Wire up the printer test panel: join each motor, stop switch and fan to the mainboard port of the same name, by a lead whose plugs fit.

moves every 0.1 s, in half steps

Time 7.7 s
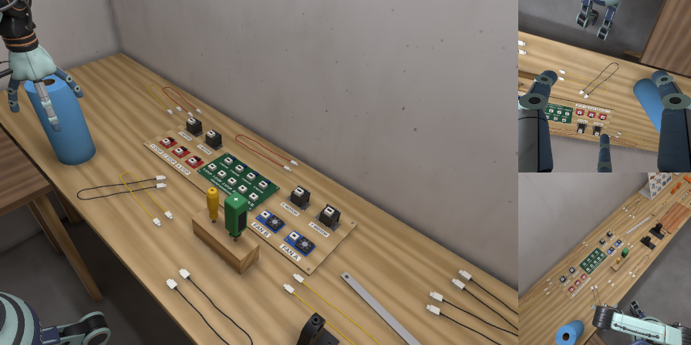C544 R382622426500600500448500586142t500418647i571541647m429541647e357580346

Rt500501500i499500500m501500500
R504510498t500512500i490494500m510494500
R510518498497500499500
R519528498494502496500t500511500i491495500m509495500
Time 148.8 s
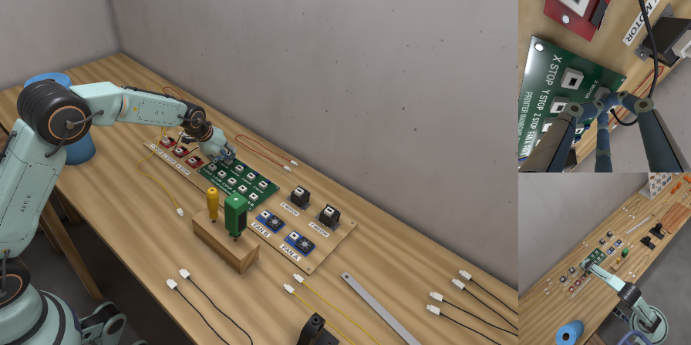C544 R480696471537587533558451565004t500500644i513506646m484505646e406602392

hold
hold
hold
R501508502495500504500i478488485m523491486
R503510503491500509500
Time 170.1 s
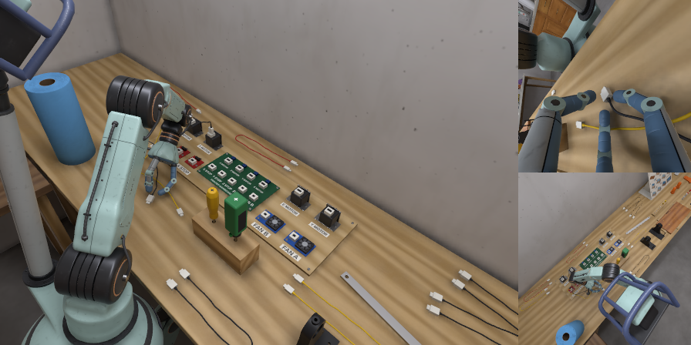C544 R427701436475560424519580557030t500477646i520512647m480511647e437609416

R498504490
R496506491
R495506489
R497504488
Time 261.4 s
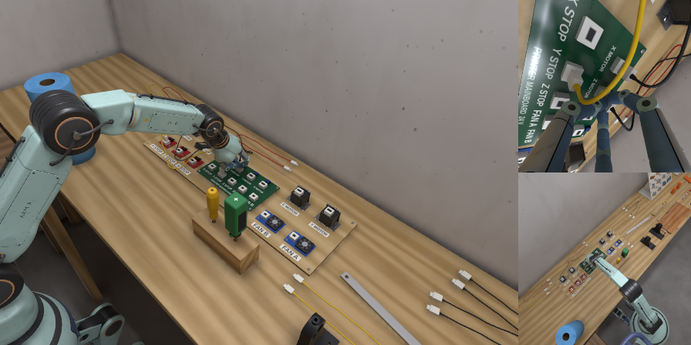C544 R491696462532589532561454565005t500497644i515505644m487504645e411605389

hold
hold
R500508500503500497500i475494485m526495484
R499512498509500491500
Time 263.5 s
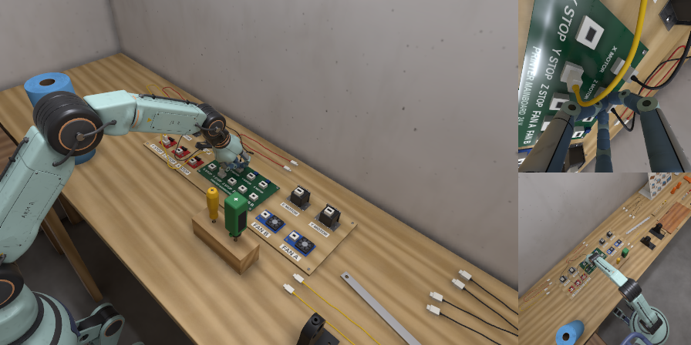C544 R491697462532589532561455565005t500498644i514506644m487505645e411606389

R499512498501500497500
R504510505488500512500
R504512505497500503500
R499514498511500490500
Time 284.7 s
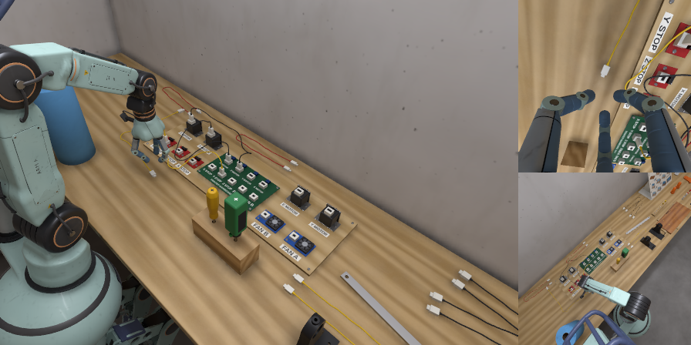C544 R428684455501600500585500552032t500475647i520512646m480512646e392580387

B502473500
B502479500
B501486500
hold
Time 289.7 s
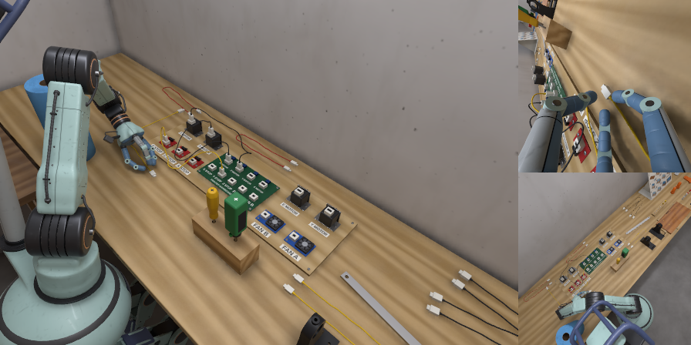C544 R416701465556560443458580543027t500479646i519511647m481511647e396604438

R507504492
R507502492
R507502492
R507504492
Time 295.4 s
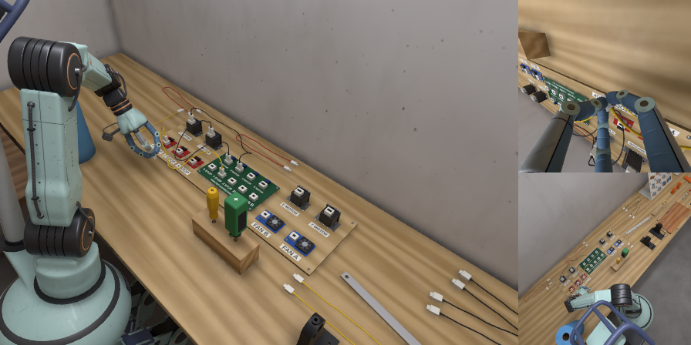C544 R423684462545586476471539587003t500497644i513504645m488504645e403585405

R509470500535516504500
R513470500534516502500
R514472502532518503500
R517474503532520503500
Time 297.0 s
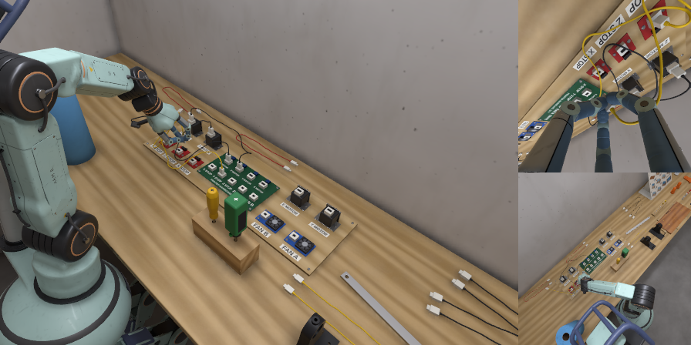C544 R447677470538589526542459581003t500497644i513504645m488504645e401580380

R528540507522528510500
R520548504519526513500m522494486
R512558503517522514500
R506556504510512508500
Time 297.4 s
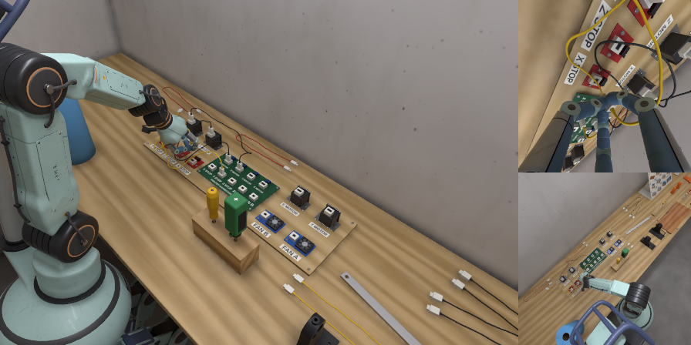C544 R451688471535588531559453566004t500497644i513504645m488504645e403580385

R501548502503504503500m523493486
R500528500t500505497
R499512498
hold
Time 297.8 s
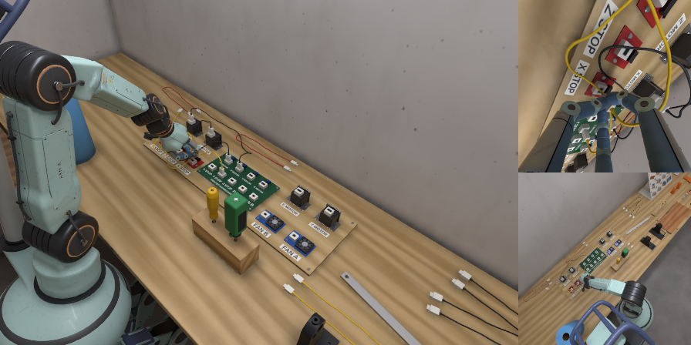C544 R451694471534588532560453565004t500497644i513504645m488504645e404581390

R500500500i476495485
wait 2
R501500502m523494486
R500502504t500505498
R497504508498500501500
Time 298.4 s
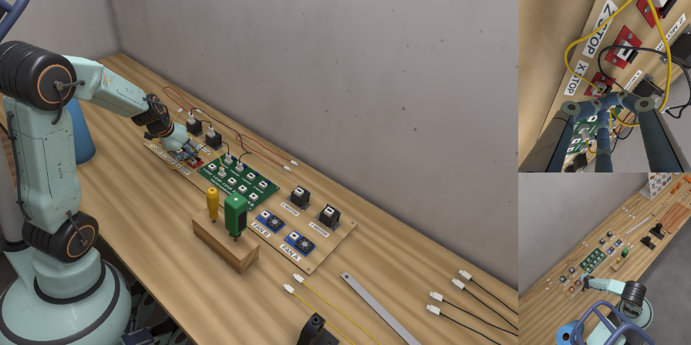C544 R451694471534588532559453565004t500497644i513504645m488504645e405581390

R496504511
R497506508498500501500
R498510505
R499510503
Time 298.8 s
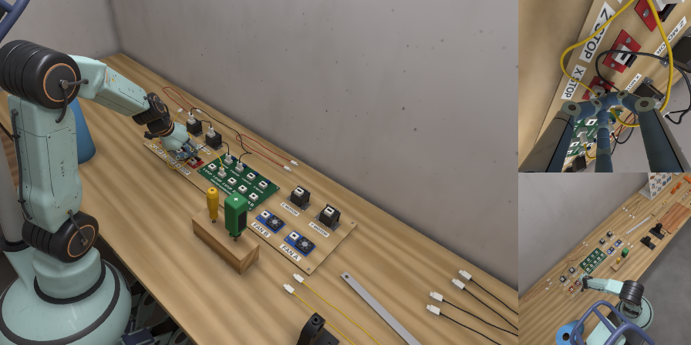C544 R450695473534589531560454566003t500497645i513504645m488504645e406582393

hold
R500504500m524494485
R500506500
R500506500
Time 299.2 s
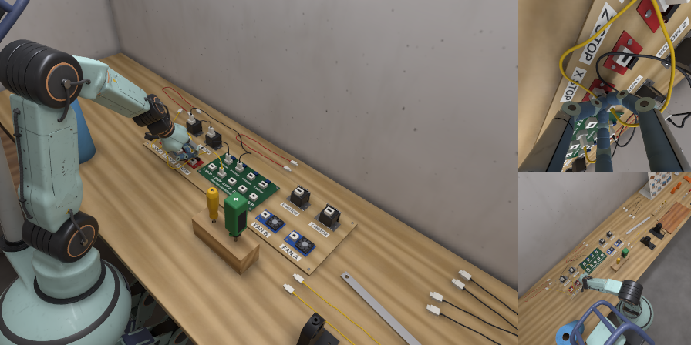C544 R450697473534589531560454566003t500497645i513504645m488504645e406582394

R500504500t500512492i480492488m520491488
R500500500
hold
hold
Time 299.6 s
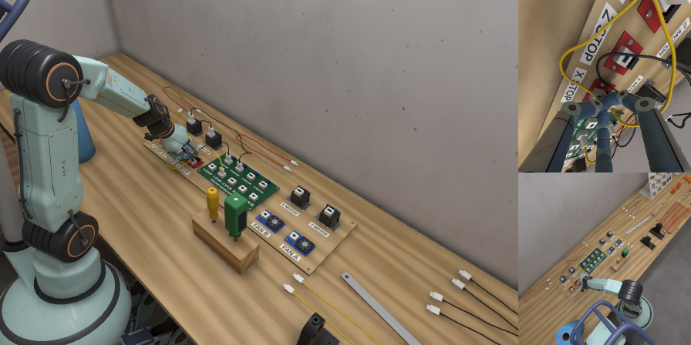C544 R450697473534589531560454566003t500498644i513504645m488504645e406582394

hold
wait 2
R501500493
R503498488
R503498483
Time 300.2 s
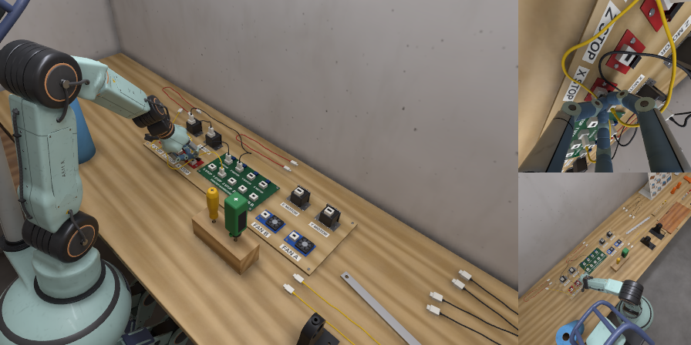C544 R451696472534589531560454566003t500498644i513504645m488504645e406582393

R505500482498502501500
R505500482
R506500484500500500500
R505500482
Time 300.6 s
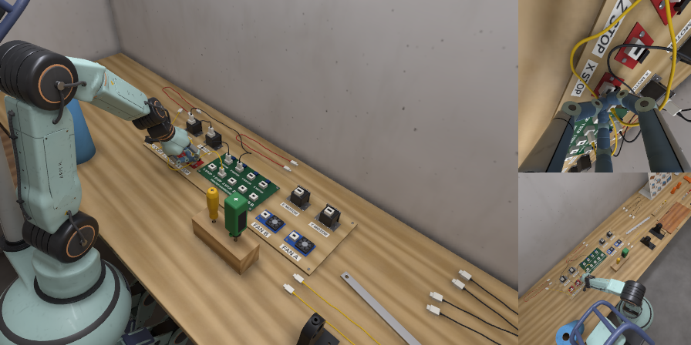C544 R452696468534589530560455566003t500498644i513504645m488504645e405581390

R505500482
R506504484
R505506487
R501500493
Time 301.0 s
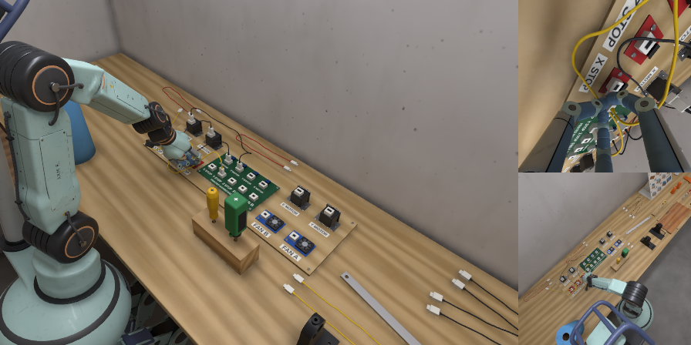C544 R453697465534589530560455566003t500498644i513504645m488504645e404581389

R500490496
R500484500
R500484504
R496488515
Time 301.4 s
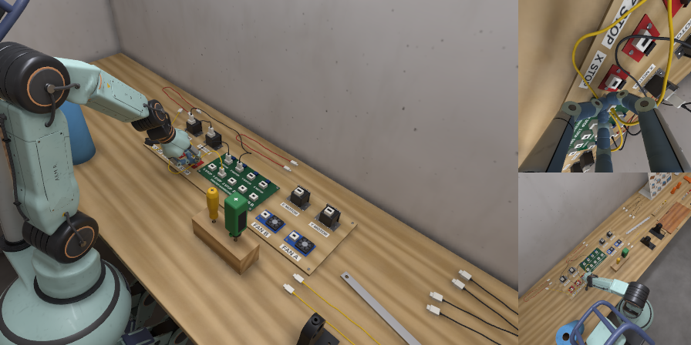C544 R453694465534589530560455566003t500498644i513504645m488504645e403581387

R493492523
R492496530
R491496528
R493498519
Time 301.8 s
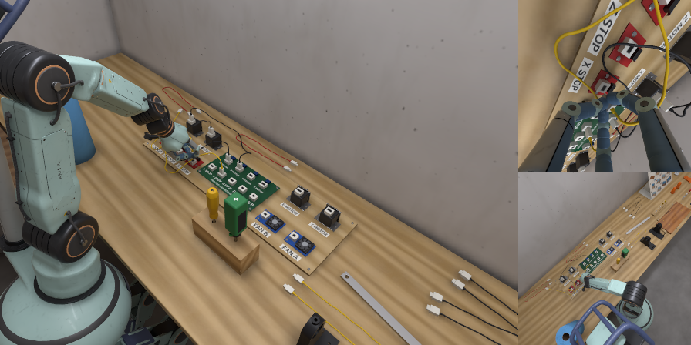C544 R451693470534589530560455566003t500498644i513504645m488504645e404581389

hold
hold
hold
hold
R502506499
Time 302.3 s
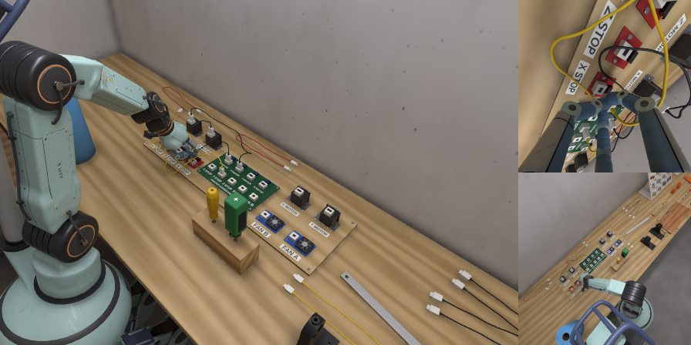C544 R451693471534589530560455566003t500498644i513504645m488504645e405581390

R502512499499500503500
R501514502497500503500
R501514502
R500510500
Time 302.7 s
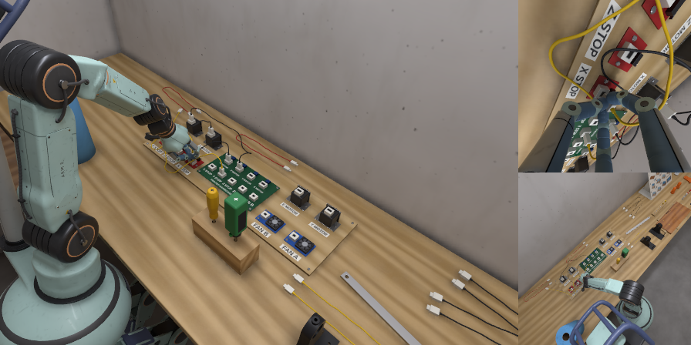C544 R451696471532590529561457566003t500498644i513504645m488504645e406582392

R499506498
R500504500
R500506500
R500506500
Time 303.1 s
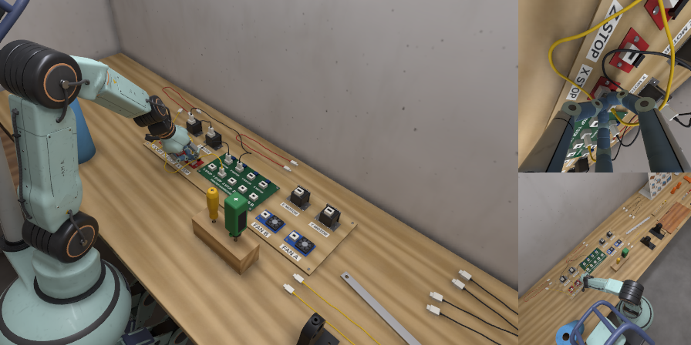C544 R451697471533590529561456566003t500499643i513504645m488505645e406582393

R500506500
hold
hold
R502506499
R501508497504500494500
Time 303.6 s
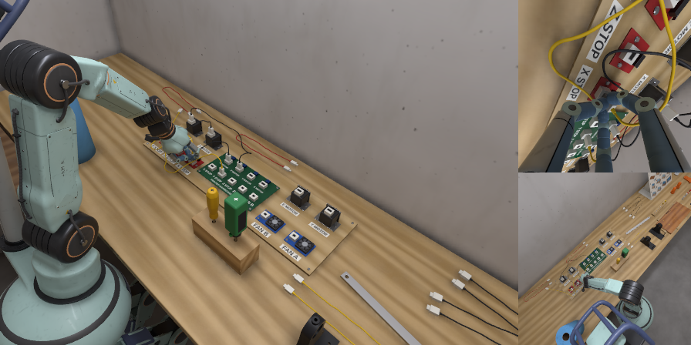C544 R451697471533590529561456566003t500499643i513504645m488505645e406582393

R499510498509500491500
R501508502499500503500
R506504504484500514500
R505504506486500513500
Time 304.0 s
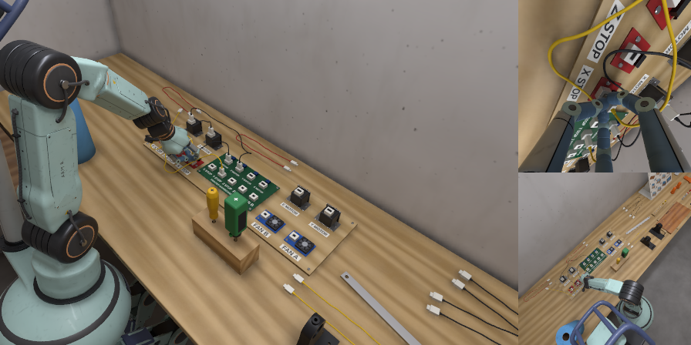C544 R451697471532591528561458567002t500499643i513505645m488505645e406582394

hold
hold
R500506500498498501500
hold
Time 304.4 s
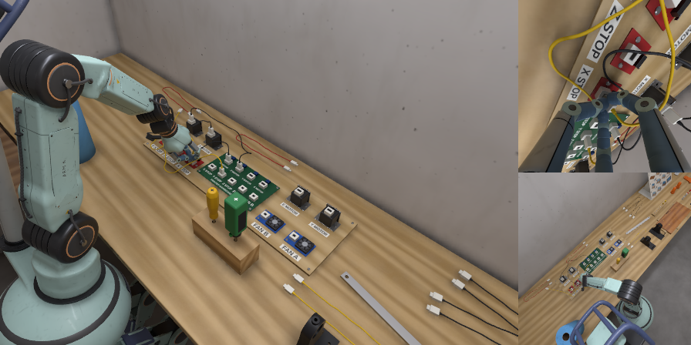C544 R451697471529592526562461568002t500499643i513505645m488505645e407582394

hold
R500506500502500499500
R499508498509502491500
R497510495515500484500
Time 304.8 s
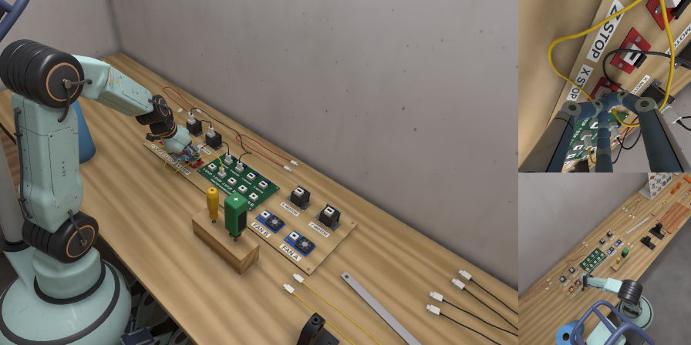C544 R451697471532590528561457567002t500499643i513505645m488505645e406582393

R499508498503500497500
R504504505488500512500
R505504506486500513500
hold
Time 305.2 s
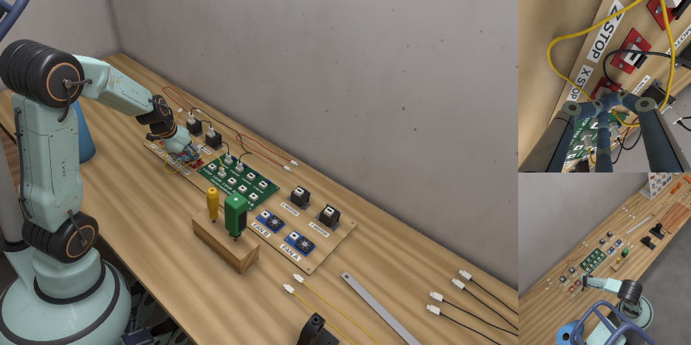C544 R451698471530592526562461568002t500499643i513505645m488505645e407582394

hold
hold
R500506500504500498500
R499508498507500492500
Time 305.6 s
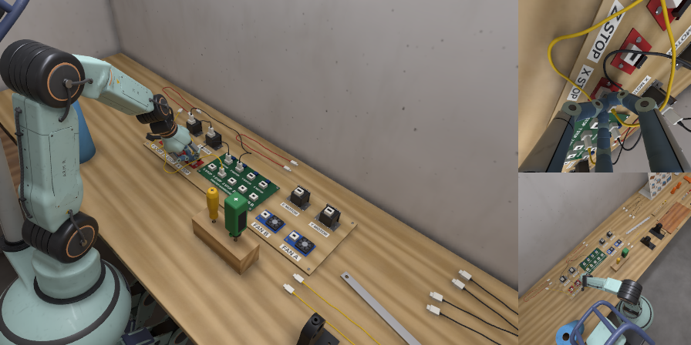C544 R451698471530592527562460568002t500499643i513505645m488505645e407582394

R499508498507500492500
hold
hold
R501508502500500500500
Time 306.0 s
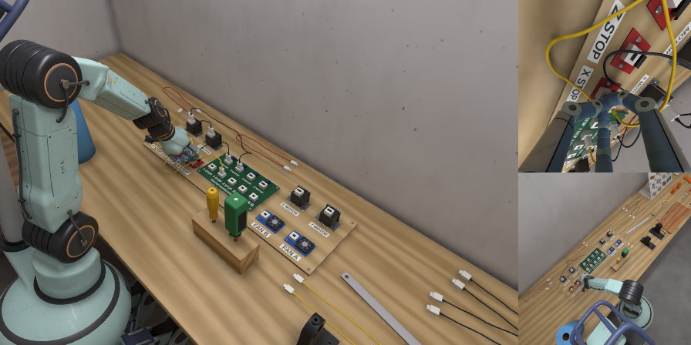C544 R451698471533589530560455566002t500499643i513505645m488505645e406582393

hold
hold
hold
R502508499503500497500
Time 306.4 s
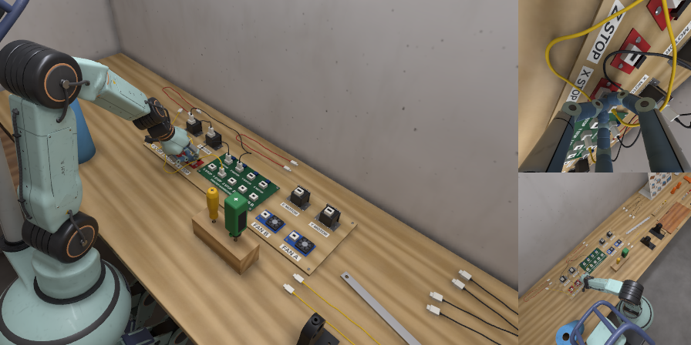C544 R451698471534589530560455566002t500499643i513505645m488505645e406582393

R501510497508500490500
R499508498505500496500
R503506503490500511500
R507504506483500517500
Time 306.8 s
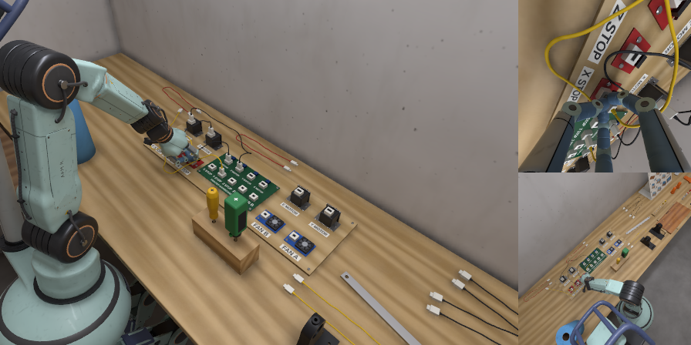C544 R451698471534589531560454565002t500500643i513505645m488505645e406582393

hold
hold
R501506502498500501500
hold
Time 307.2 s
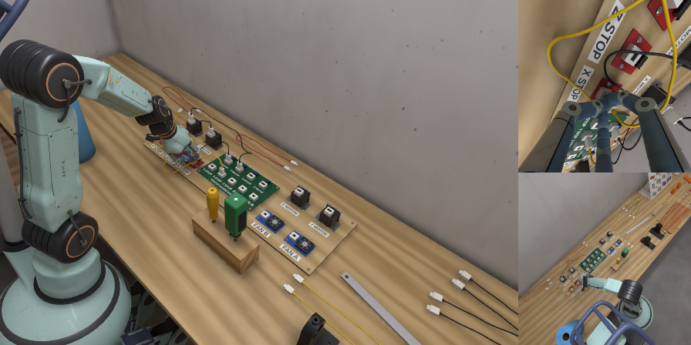C544 R451698471531591527562459567002t500500643i513505645m488505645e407582394

hold
R500500500t500507495i481492489m519492489
Rt500497500i490497496m510497495
Rt500485503i500503500m499503500
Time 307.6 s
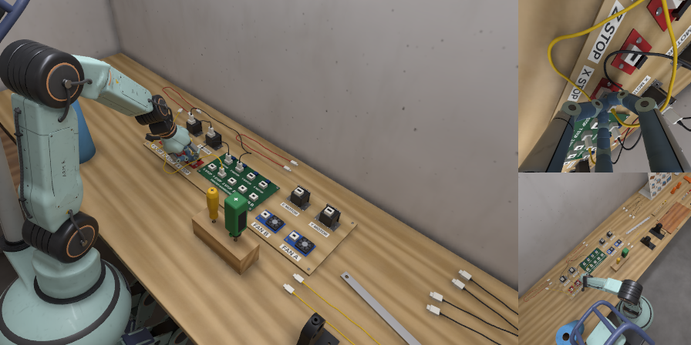C544 R451698471530591527562460567003t500498643i513505645m488504645e406582394

R502500499t500482504i504505502m496506502
Rt500483504i504506502m495506502
R503498501498500501500t500492501m496506501
R503492503493500508500t500498500m498502500
